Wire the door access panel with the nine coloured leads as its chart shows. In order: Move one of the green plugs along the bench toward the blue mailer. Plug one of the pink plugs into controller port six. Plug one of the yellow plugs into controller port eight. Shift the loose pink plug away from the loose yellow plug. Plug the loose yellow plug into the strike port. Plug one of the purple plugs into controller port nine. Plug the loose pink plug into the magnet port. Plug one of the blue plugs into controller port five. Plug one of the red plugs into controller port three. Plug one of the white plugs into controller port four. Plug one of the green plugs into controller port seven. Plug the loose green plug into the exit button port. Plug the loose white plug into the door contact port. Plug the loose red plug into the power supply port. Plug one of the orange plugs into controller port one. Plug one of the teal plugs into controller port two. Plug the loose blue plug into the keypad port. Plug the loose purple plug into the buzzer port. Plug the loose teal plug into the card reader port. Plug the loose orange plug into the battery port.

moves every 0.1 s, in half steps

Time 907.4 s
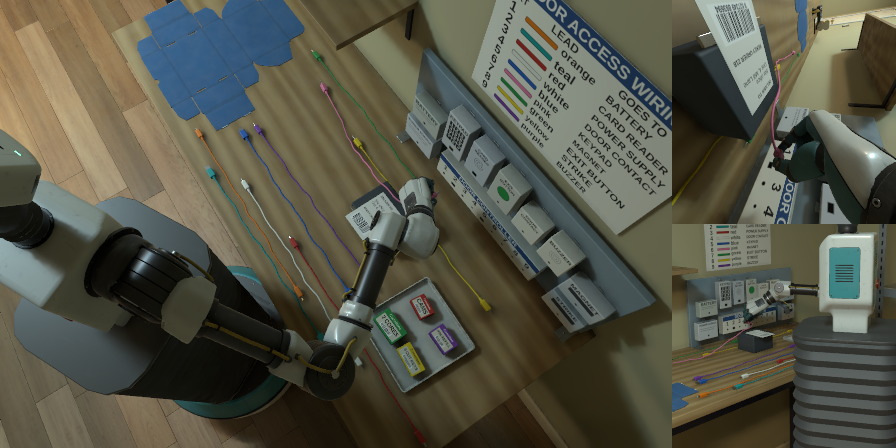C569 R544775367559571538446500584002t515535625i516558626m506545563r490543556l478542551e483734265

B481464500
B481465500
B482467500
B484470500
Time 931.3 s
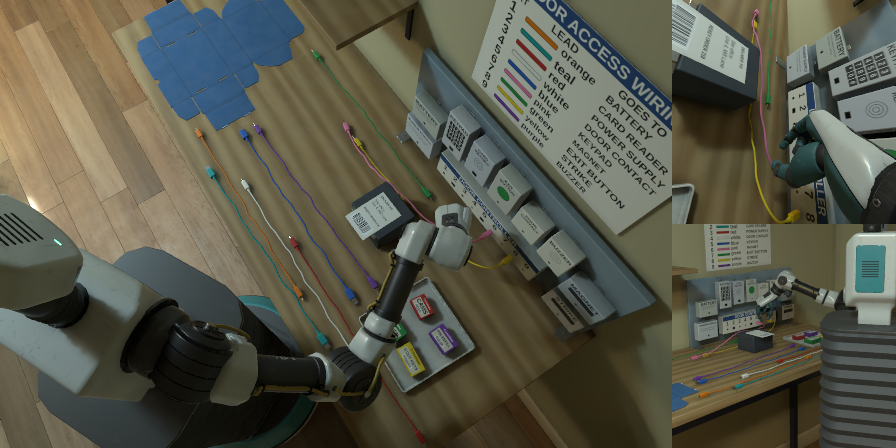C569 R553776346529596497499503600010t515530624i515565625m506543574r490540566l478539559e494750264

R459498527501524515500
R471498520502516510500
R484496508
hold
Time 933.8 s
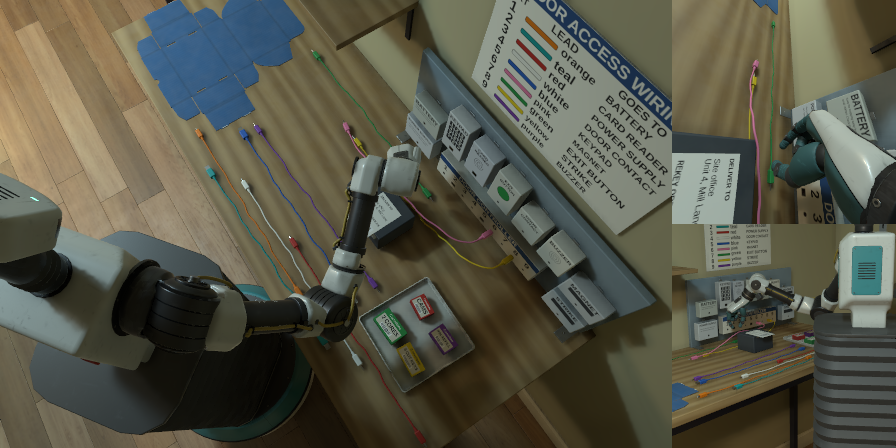C569 R527776384523597498494503600010t515530624i515565625m506543574r490540566l478539559e482754297

R466496550502524516500
R462496557502532521500
R459496565504542526500
R457496566507548529500
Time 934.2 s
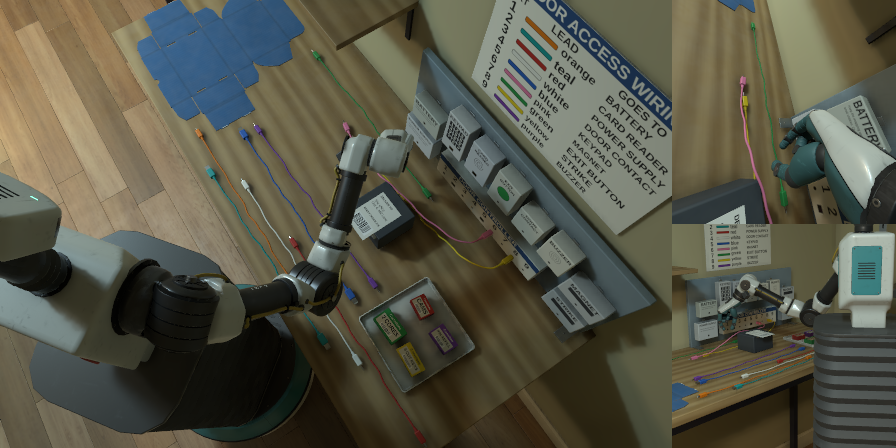C569 R520776396508600496515503599010t515530624i515565625m506543574r490540566l478539559e474756311

R456498564512550532500
R457496561514550531500
R458498559516550530500
R458498557519552527500
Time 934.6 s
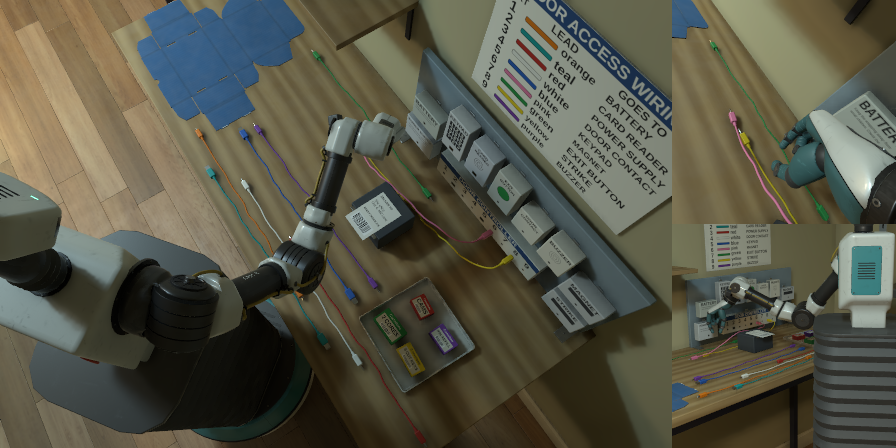C569 R511777409485599506548502588010t515530624i515565625m506543574r490540566l478539559e466756321

R458500557521552526500
R454502558525552525500
R452506559526550522500
R451514557527550520500
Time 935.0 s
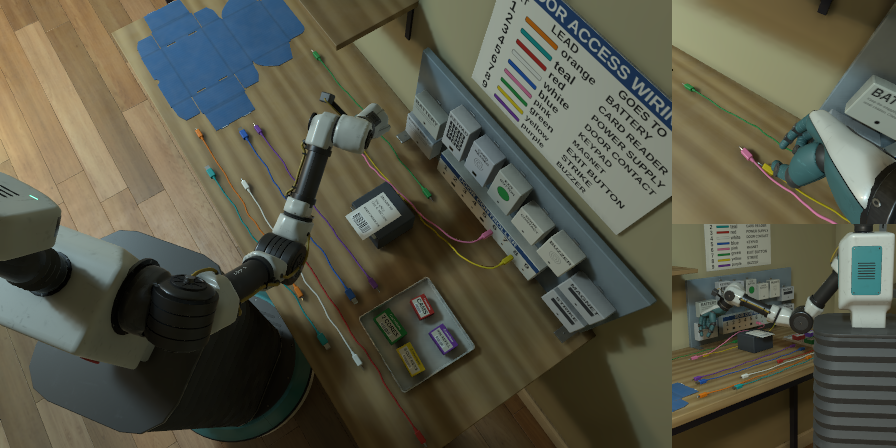C569 R502778422474592529576501565010t515530624i515565625m506543574r490540566l478539559e455758326

R457526551525544516500
R465542537521538511500
R477550519518530508500
R486548508513522506500
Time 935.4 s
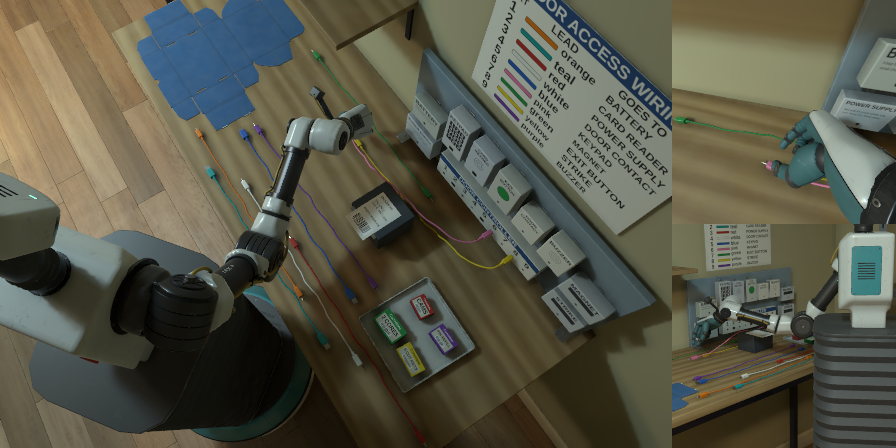C569 R495785431477584549591500543010t515530624i515565625m506543574r490540566l478539559e444760328

R494536502
R496524501503504501500
R497512499
hold
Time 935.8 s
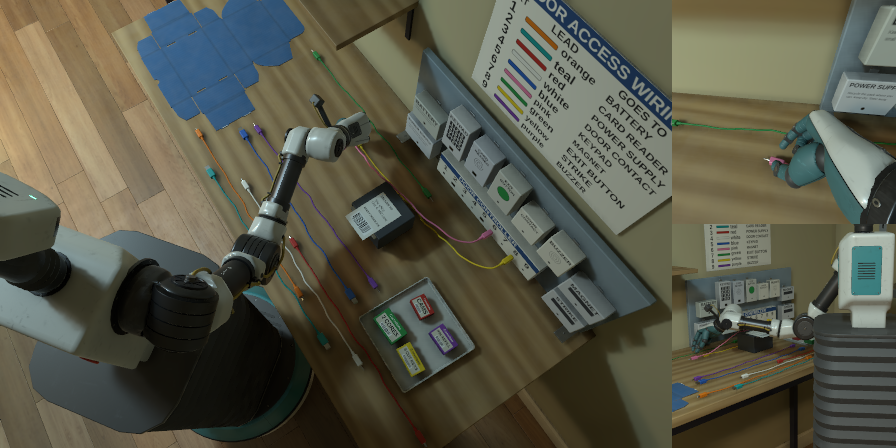C569 R494791432478582553593500538010t515530624i515565625m506543574r490540566l478539559e442761327

R497496499
hold
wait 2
R497504499
R496512500
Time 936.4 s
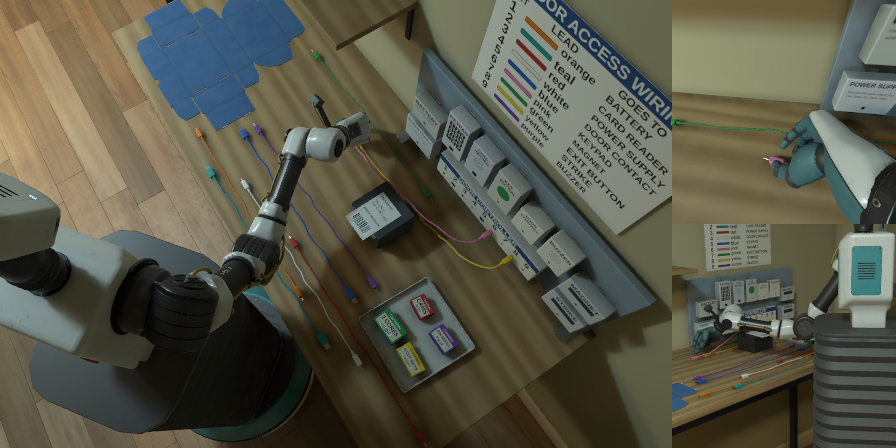C569 R494792432478582553593500538010t515530624i515565625m506543574r490540566l478539559e442761327

R496520500
R496520501502498499500
R498520501
R497516499
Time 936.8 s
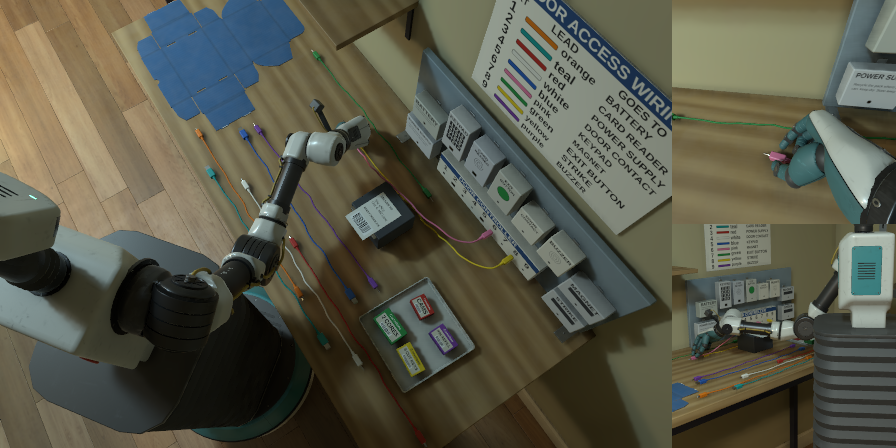C569 R494797432478582553592500539010t515530624i515565625m506543574r490540566l478539559e442761326

R497510499
R497506499
hold
Ri500499500
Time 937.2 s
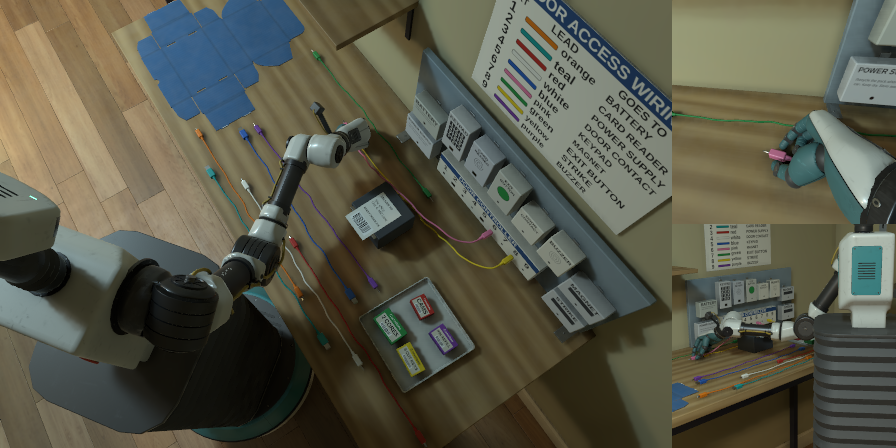C569 R494798432478582554592500539009t516530624i515565625m506543574r490540566l478539559e442761326

Rt500507499i501493498m500500498r500500499l501500499
Rt501513497i502486496m500500497r500500497l501500497
Rt501516495i502485495m500500497
R497498499t500510497i501491497m500500497r500500497
